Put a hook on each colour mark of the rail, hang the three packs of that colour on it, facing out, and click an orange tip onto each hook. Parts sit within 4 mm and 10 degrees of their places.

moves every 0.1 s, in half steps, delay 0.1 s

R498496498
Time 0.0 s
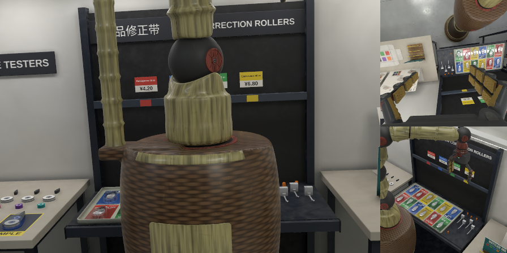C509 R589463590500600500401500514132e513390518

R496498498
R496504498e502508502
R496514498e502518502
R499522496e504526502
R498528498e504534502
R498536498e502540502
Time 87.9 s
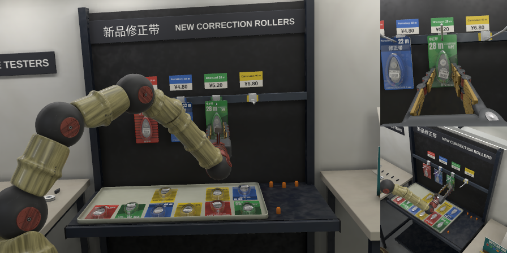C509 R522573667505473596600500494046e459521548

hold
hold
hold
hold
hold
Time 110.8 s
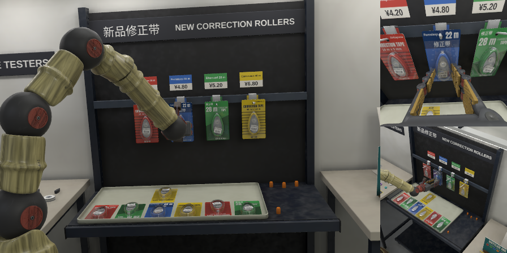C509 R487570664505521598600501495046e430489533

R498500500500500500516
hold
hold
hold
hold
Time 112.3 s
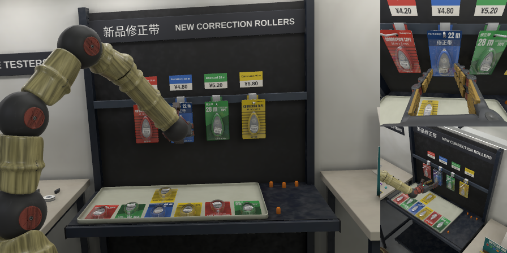C509 R486571657500523597600493501062e431488530

R483524476483450441500
R480524483486448438500
R477524487486446438500
R477526489488446438500
R481524494490444438500
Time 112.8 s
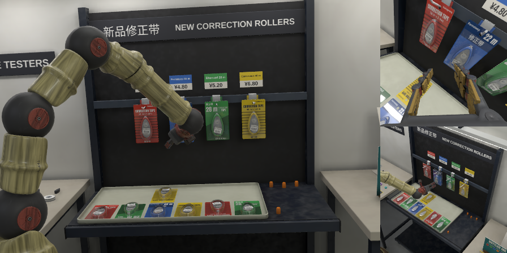C509 R482578651477541588575450544062e435489530

R478526495489444440500
R480526498491444440500
R478526499491444440500
R480526501493442443500
R479526503493442443500
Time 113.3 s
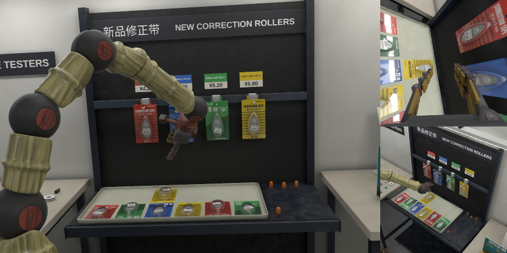C509 R477586650466564569511430571062e437491535

R481528504493442443500
R479526505493442443500
R479528509493440445500
R480530512493440445500
R482534514491440446500
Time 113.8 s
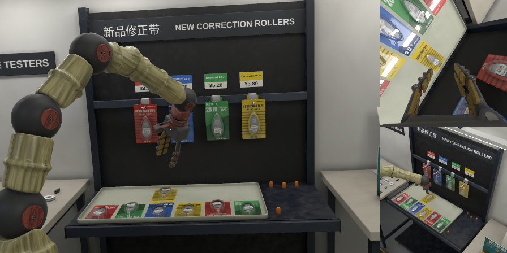C509 R473594652472584547441447561062e433493542

R484536516491440446500
R483536520492444451500
R485534522491450457500
R487532521492458465500
R492530519494468471500
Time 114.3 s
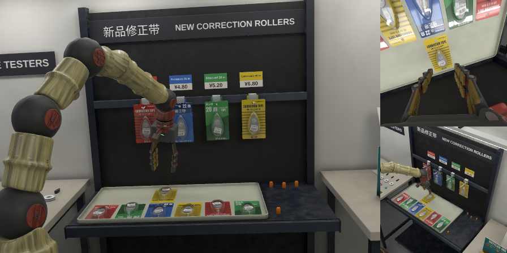C509 R469604657493595531403486521062e427496550

R494530517498482484500
R496526516499492492500
R499518510
R500510504
R498502500
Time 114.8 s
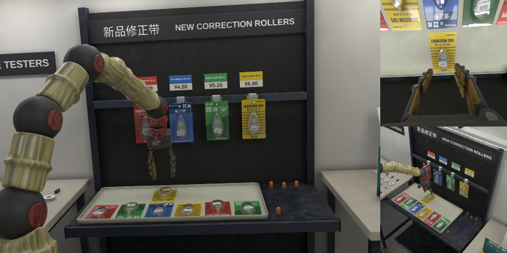C509 R468612662502596527400500505062e426499556

hold
R498496498
hold
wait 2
R500514500
R500534504502502500500
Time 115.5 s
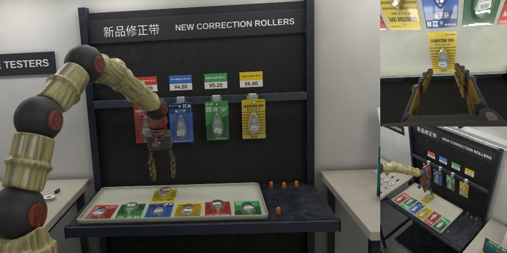C509 R468612662502596527400500506062e426500556

R499552506
R499554506
R500546504
R500530504
R500516502500500500500
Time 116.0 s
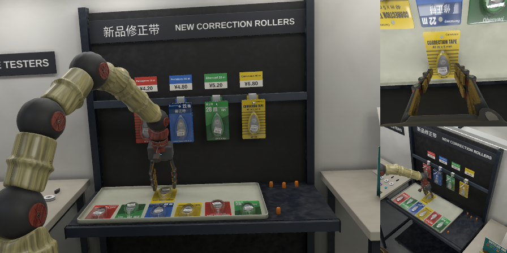C509 R468624664502596528400500507062e428505561

R498510500500500500481
hold
hold
hold
hold
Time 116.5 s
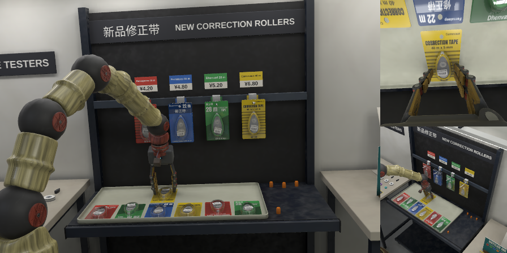C509 R468627664502596528400500507057e428507562

hold
hold
hold
R500496498
R500482498500500500500
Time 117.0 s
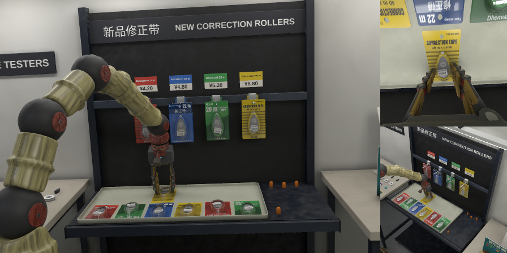C509 R468627664501596528400500507046e428507562

R500466498500504502500
R504450497503518510500
R513446492506532519500
R530444486506548529500
R543444481507560537500
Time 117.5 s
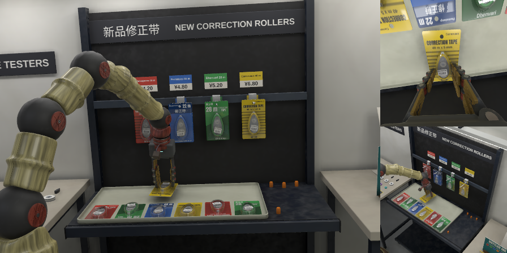C509 R469619664498596529402493518045e429504559

R555448477507568543500
R562454473508570545500
R568458472508568545500
R570462472508566545500
R572464471510566548500
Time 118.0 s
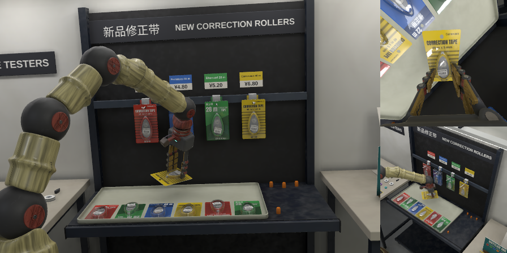C509 R483608658484590541437459566045e438501552

R574466471510566548500
R578466469510564550500
R578466469512562550500
R580468470514562552500
R580466470516562552500
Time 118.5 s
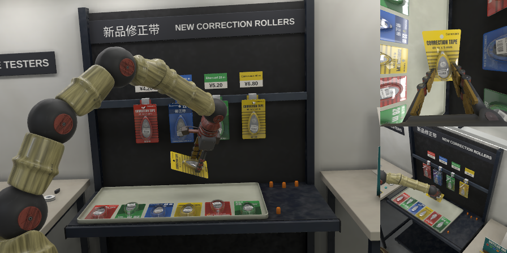C509 R504600651476577560504439579045e450503543

R582466470517560555500
R584468470517558555500
R586468470519554555500
R588466471523554557500
R588462473525552558500
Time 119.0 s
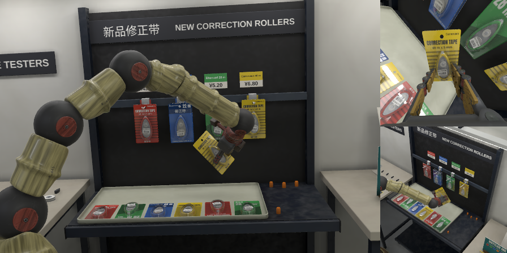C509 R526592644481555581569449551045e460506535

R588462475527550558500
R581462482528546552500
R572462487528540548500
R559464495523532539500
R546468504519524529500
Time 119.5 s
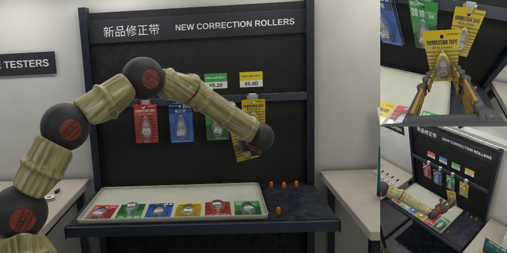C509 R548583639498529596599486507045e468510530

R529468512512514516500
R516472514
R508478513502502500500
R503486508
hold
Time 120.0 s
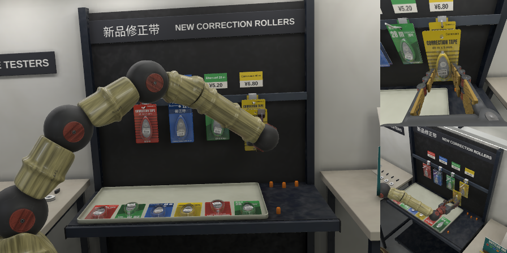C509 R556577642505521598600500495045e470512531

hold
hold
hold
R496480500
R498464502502500500500
R497454510
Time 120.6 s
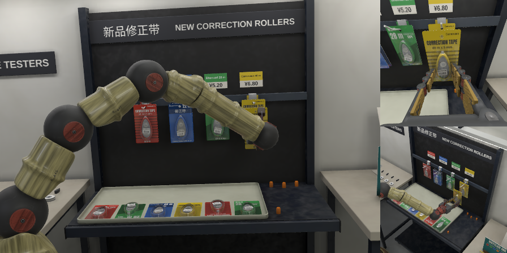C509 R556575642505521598600500494045e470512531

R498462518
R497474522
R498488518
R498496514502500500500
R499496512
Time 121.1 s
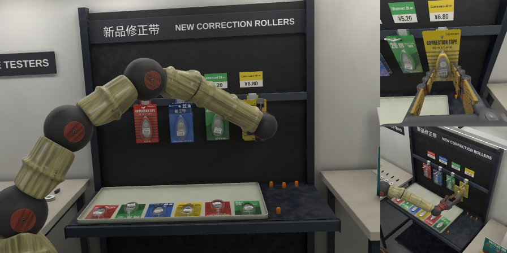C509 R556569647505520598600500495045e468510532

R499496512
R499496512
R499500512
R498502514
R498502516
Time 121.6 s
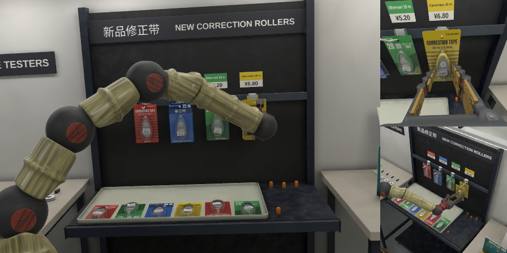C509 R557570651505519598600501495045e469512534

R498500518
R498500514
R499498510
hold
hold
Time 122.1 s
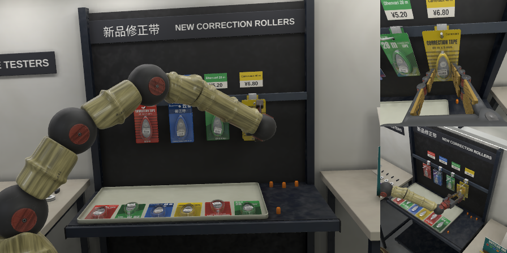C509 R557571655505519598600501495045e470514536

hold
hold
R499496510
R500496520498500500500
R499496526
R497496522
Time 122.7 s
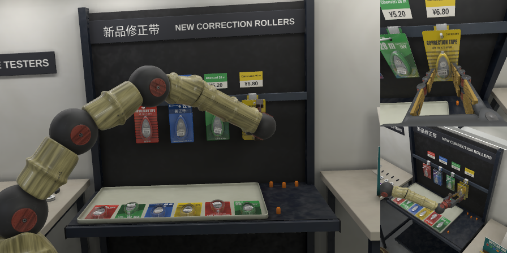C509 R557571657505520598600501495045e470515538

R498496514
R499494506500500500500
R498494502
R496498500500500500516
hold
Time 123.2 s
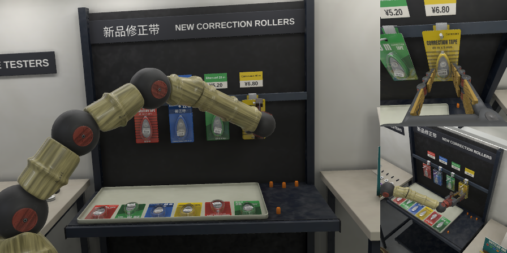C509 R557571661505521598600501495045e471517540

R498498498
hold
hold
hold
R497494496
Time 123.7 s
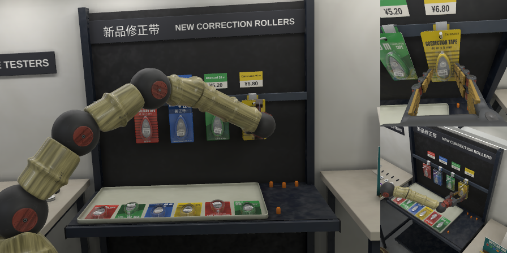C509 R557571661505521598600501495062e471517540

R497494479
R495494461498498500500
R491500442490490503500
R486514432479480507500
R480532421460468511500
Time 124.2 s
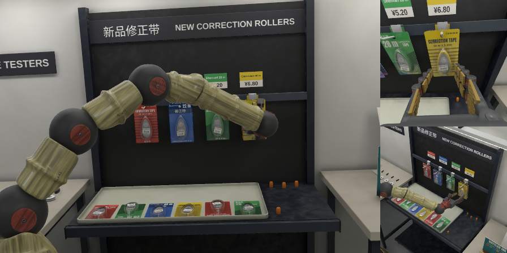C509 R556571652501525597600502499062e471515536

R474546414444462513500
R473554412430466513500
R470558416422472510500
R469556422417482504500
R471556428414490497500
